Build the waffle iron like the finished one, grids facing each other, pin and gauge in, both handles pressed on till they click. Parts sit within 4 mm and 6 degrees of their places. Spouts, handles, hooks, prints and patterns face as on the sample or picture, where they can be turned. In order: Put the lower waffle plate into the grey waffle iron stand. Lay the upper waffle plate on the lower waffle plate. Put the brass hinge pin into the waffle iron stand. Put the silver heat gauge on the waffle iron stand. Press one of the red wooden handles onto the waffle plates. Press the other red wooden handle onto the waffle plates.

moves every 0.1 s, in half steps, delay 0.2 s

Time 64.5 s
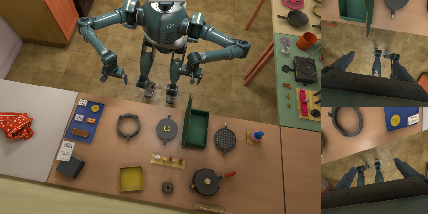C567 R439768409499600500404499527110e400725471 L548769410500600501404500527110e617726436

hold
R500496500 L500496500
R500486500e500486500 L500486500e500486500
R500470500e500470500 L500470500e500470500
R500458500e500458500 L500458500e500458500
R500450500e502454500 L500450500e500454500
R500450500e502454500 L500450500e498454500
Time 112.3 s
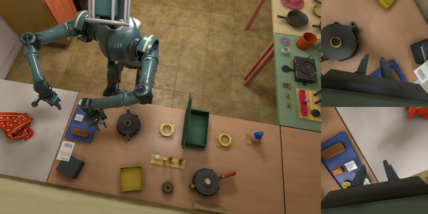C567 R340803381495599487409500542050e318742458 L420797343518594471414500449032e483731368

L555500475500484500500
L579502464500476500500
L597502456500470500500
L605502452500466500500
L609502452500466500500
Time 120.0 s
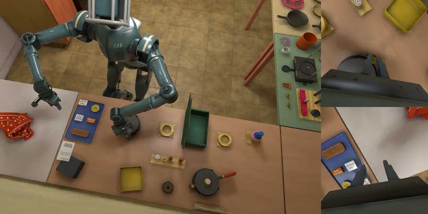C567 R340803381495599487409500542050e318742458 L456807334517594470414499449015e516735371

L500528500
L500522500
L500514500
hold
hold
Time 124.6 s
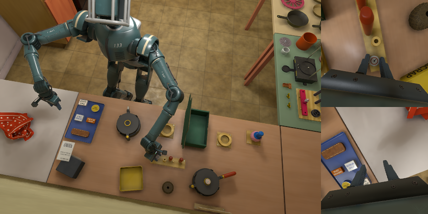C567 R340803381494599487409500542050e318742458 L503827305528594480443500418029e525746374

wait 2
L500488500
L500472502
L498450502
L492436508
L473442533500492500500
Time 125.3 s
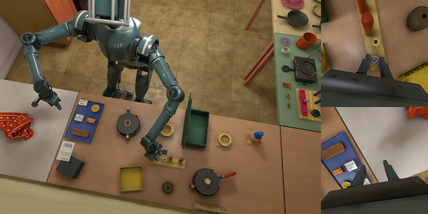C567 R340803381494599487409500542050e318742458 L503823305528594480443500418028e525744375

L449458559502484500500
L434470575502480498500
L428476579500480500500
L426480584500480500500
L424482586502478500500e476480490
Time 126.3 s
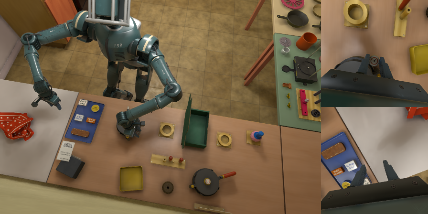C567 R340803381494599487409500542050e318742458 L471806340533594490471500404028e522735373

L441494565502484502500
L459498545502488502500
L475498529500492500500
hold
L496500504
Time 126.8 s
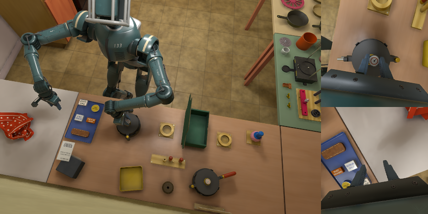C567 R340803381494599487409500542050e318742458 L457804357534594495484500401028e511735370

hold
hold
L502510498
L502520498
L502524498500498502500
L500520500
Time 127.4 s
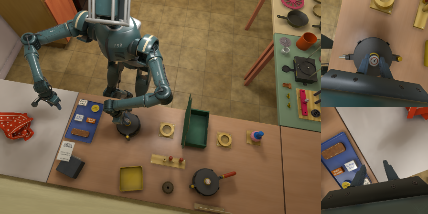C567 R340803381495599487409500542050e318742458 L456806358534594495485500401028e509735369

L500512500
hold
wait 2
L500502500
L502506500502500498500
L502508500
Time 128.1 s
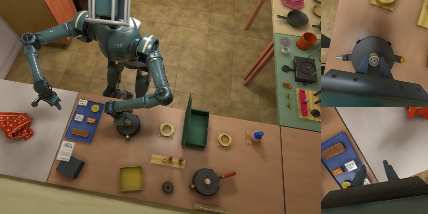C567 R340803381494599487409500542050e318742458 L456809358533594495486500401028e509737369

L500510500
L500510500
L502512500
L502508500e500496500
hold
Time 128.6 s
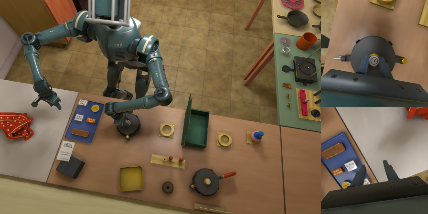C567 R340803381495599487409500542050e318742458 L456812358534594496486501401028e508738369

hold
hold
L500500500500500500500
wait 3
L500500500500500500513
hold
hold
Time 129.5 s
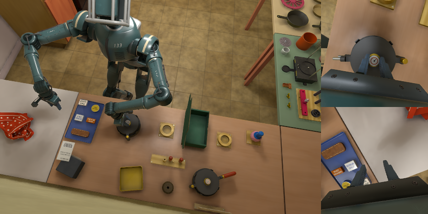C567 R340803381495599487409500542050e318742458 L456812358534594496486501401028e508738369

hold
R500500500500502498492 L500496500
R500500498502506496500 L502486500
R500498496502514490500 L500474504500504500509
R500498494504526482500 L492458508502510500500
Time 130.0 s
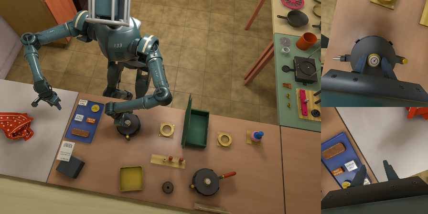C567 R340803381495599487410501543046e318742458 L456812358534594496486501401041e508737369

R498496492505536474500 L480456518502520500500
R498494488505544466500 L463470531504538502500
R498494486505550464500 L451488543506554504500
R496494484507550462500 L443494547508560504500
R496494484507550462500 L443496549508560504500
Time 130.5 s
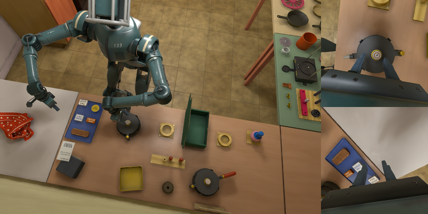C567 R340802379511599490425515565042e318744457 L452803362532594492470502405050e507733369

R496492482507550464500 L443496551508560504500
R496492482507550464500 L443496551506560504500e458492497
R496492482507550462500 L443500551506560504500e454490499
R494494482507552462500 L443500551508560504500
R494492480505552464500 L443500551508560504500
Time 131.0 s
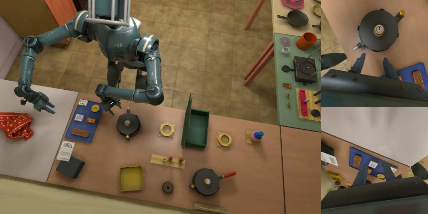C567 R339800375539591484471528592042e318748458 L437802375521596483424506436050e496732368

R494492480505550464500 L443502551508562504500
R492492480507550462500 L443506553508562504500
R492492480507550462500 L443506553506560504500
R492494480507550462500e492512524 L443506553506560504500
R490494480505548464500e493510528 L447506551508556504500
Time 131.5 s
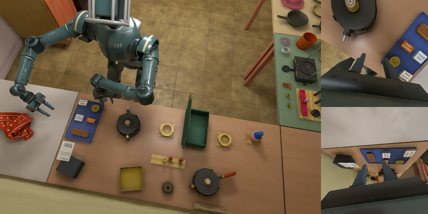C567 R337798370557575466526523594042e316754462 L421802389507598482401505488050e484733368

R492494482505542468500 L453506545506550504500
R492496486505534474500 L463504535504540504500
R494496490504524484500 L474502523504528502500
R496498494502514492500 L486502514504516502500
R500500498500506496500 L494500506
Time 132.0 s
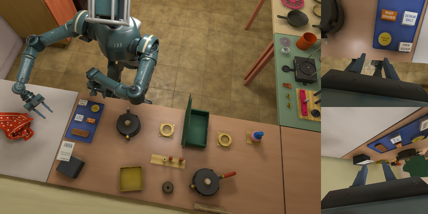C567 R334797365559560446566503575042e315757468 L408804401496599486407501535050e473735369

R500500500
hold
hold
hold
hold
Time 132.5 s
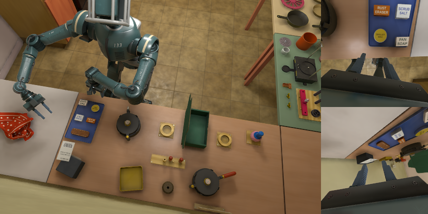C567 R334797364558557442570500571042e314757469 L406804403494599488409500542050e471735370

R502500498
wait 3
B500501502
B501504508
B501509518
B502514530
